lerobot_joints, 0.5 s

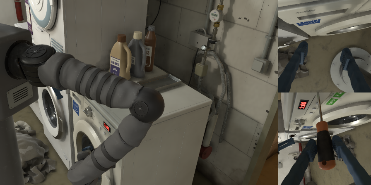R joints 107 89 148 125 55 77 11, 158 -340 796, 79 42 -44, -26 -43 -86, 32. L joints 86 38 -115 115 -134 57 -158, 483 80 813, 24 -29 -93, -77 -63 0, 70. Camera -561 -826 1575, 81 33 -48, 41 -91 8
{"right_j1.pos": 107.4, "right_j2.pos": 88.6, "right_j3.pos": 147.6, "right_j4.pos": 125.3, "right_j5.pos": 55.1, "right_j6.pos": 77.3, "right_j7.pos": 11.4, "right_grip.pos": 26, "left_j1.pos": 86.1, "left_j2.pos": 38.1, "left_j3.pos": -114.7, "left_j4.pos": 114.7, "left_j5.pos": -134.4, "left_j6.pos": 57.0, "left_j7.pos": -157.9, "left_grip.pos": 57}

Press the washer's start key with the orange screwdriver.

{"right_j1.pos": 107.6, "right_j2.pos": 89.2, "right_j3.pos": 147.5, "right_j4.pos": 125.2, "right_j5.pos": 55.0, "right_j6.pos": 77.2, "right_j7.pos": 11.1, "right_grip.pos": 0, "left_j1.pos": 86.1, "left_j2.pos": 38.1, "left_j3.pos": -114.7, "left_j4.pos": 114.7, "left_j5.pos": -134.4, "left_j6.pos": 57.0, "left_j7.pos": -157.9, "left_grip.pos": 57}
